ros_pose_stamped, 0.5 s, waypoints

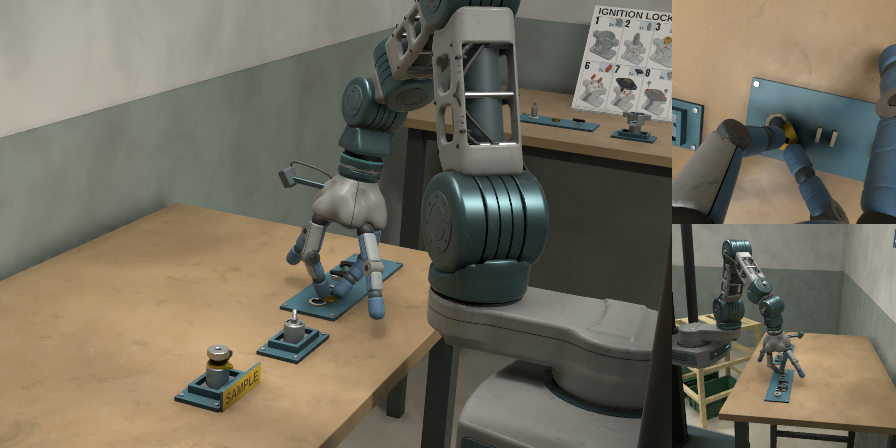R 509 -72 31, 7 18 -98, -36 -91 -19, 5, tips 0 -11 157, 111 0 148, 0 13 158, -111 0 148. Camera -353 1112 594, 56 -77 -31, -80 -60 6
pose: {position: {x: 0.5090, y: -0.0724, z: 0.0308}, orientation: {x: -0.978, y: 0.184, z: -0.020, w: 0.096}}
gripper: {position: 0.0053}
thumb: {thumb_x: 0.0000, thumb_y: -0.0115, thumb_z: 0.1574}
index: {index_x: 0.1115, index_y: 0.0000, index_z: 0.1477}
middle: {middle_x: 0.0000, middle_y: 0.0129, middle_z: 0.1579}
ring: {ring_x: -0.1108, ring_y: 0.0000, ring_z: 0.1482}

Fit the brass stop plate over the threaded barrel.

pose: {position: {x: 0.5045, y: -0.0582, z: 0.0673}, orientation: {x: -0.995, y: -0.057, z: -0.036, w: 0.080}}
gripper: {position: 0.0000}
thumb: {thumb_x: 0.0000, thumb_y: -0.0032, thumb_z: 0.1526}
index: {index_x: 0.0995, index_y: 0.0000, index_z: 0.1544}
middle: {middle_x: 0.0000, middle_y: -0.0002, middle_z: 0.1507}
ring: {ring_x: -0.0977, ring_y: 0.0000, ring_z: 0.1560}
